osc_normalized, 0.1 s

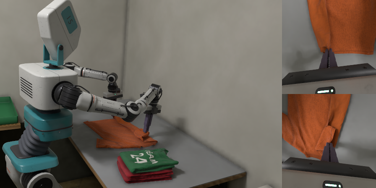R 579 -168 51, -12 6 -99, 99 0 -12, 2. L 570 169 46, 9 -1 -100, -100 1 -9, 4. Base. Camera -509 -1384 725, 62 74 -27, 78 -63 8

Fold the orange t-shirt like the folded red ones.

[-0.002, -0.002, 0.055, 0.001, -0.018, -0.008, 0.99, 0.021, 0.008, 0.047, -0.005, -0.004, -0.025, 0.92, 0.000, 0.000, 0.000]
